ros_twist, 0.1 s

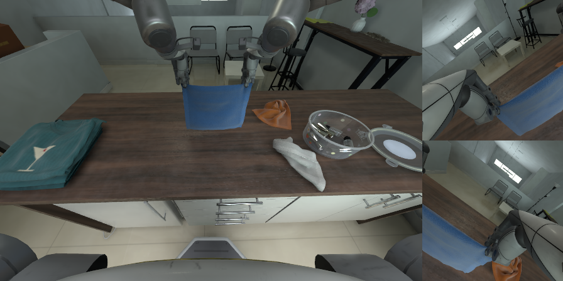R 663 -133 1120, 8 4 -100, 99 7 8, 0, tips 16 35 134, 25 50 134, 5 50 135, -11 51 132. L 655 100 1121, 8 -3 -100, -100 0 -8, 0, tips 16 -37 133, 25 -50 134, 5 -51 135, -11 -52 132. Base. Head 0 49. Camera 134 0 1379, 66 0 -75, 0 -100 0

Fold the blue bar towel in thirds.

right_twist: {linear: {x: -0.020, y: -0.001, z: -0.061}, angular: {x: 0.00, y: 0.00, z: 0.00}}
right_gripper: {position: 0.000}
right_thumb: {thumb_x: 0.000, thumb_y: 0.000, thumb_z: 0.000}
right_index: {index_x: 0.000, index_y: 0.000, index_z: 0.000}
right_middle: {middle_x: 0.000, middle_y: 0.000, middle_z: 0.000}
right_ring: {ring_x: 0.000, ring_y: 0.000, ring_z: 0.000}
left_twist: {linear: {x: -0.014, y: -0.001, z: -0.034}, angular: {x: 0.00, y: 0.00, z: 0.00}}
left_gripper: {position: 0.000}
left_thumb: {thumb_x: 0.000, thumb_y: 0.000, thumb_z: 0.000}
left_index: {index_x: 0.000, index_y: 0.000, index_z: 0.000}
left_middle: {middle_x: 0.000, middle_y: 0.000, middle_z: 0.000}
left_ring: {ring_x: 0.000, ring_y: 0.000, ring_z: 0.000}
cmd_vel: {linear: {x: 0.000, y: 0.000}, angular: {z: 0.00}}
head: {pan: 0.00, tilt: 0.00}
